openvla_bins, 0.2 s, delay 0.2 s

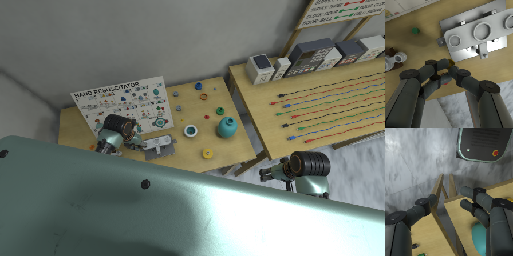R 313 195 667, 0 42 91, -100 -4 1, 35, tips 0 -27 146, 12 25 146, -12 25 146. L -255 89 793, 0 42 91, 99 11 -5, 0, tips 0 8 145, 12 -8 147, -12 -2 145. Base. Camera 1605, 0 -42 -91

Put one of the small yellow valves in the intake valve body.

128 128 128 128 128 128 71 128 128 128 128 128 128 128 128 128 128 128 128 128 128 128 0 128 128 128 128 128 128 128 128 128 129 132 124
